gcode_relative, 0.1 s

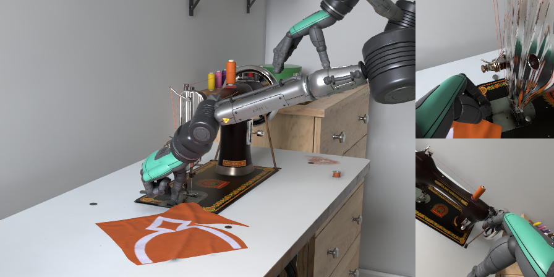R 546 56 243, 0 0 -100, 100 0 0, 96, tips 15 -12 123, 21 106 124, 4 106 125, -13 107 122, -28 104 102. L 708 378 19, 5 -42 -91, -99 -11 0, 0, tips 15 -39 125, 17 -50 125, 6 -44 74, -10 -40 66, -21 -39 60. Camera 126 1478 399, 41 -89 -21, -91 -42 1

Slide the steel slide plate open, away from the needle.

T1 G91 G1 X-0.3 Y0.1 Z0.2
T2 G91 G1 X-0.3 Y2.8 Z-3.0 A0.0 B0.0 C0.0 S0.4
T2 M100 (thumb) -0.7 -1.5 -1.2
T2 M100 (index) -0.3 1.1 -1.1
